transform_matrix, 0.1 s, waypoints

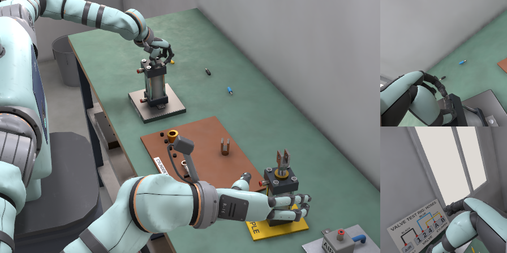R 410 -418 491, 72 57 -39, 63 -77 4, 81, tips 13 -10 103, 18 89 104, 3 90 105. L 411 499 163, 0 0 -100, -88 -48 0, 4, tips 18 -27 91, 18 -49 93, 5 -37 52. Base. Camera 161 -938 1066, 18 76 -62, 97 -25 -3
right matrix: 0.277 0.632 0.724 0.410 0.275 -0.774 0.570 -0.418 0.921 0.041 -0.388 0.491; gripper: 0.081; thumb: 0.013 -0.010 0.103; index: 0.018 0.089 0.104; middle: 0.003 0.090 0.105
left matrix: 0.478 -0.878 -0.001 0.411 -0.878 -0.478 0.001 0.499 -0.001 0.000 -1.000 0.163; gripper: 0.004; thumb: 0.018 -0.027 0.091; index: 0.018 -0.049 0.093; middle: 0.005 -0.037 0.052
base: 0.000 0.000 0.000

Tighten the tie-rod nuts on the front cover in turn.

right matrix: 0.276 0.631 0.725 0.410 0.275 -0.775 0.569 -0.418 0.921 0.042 -0.388 0.491
left matrix: 0.478 -0.879 -0.001 0.412 -0.879 -0.478 0.000 0.498 0.000 0.001 -1.000 0.163; gripper: 0.000; index: 0.015 -0.049 0.092
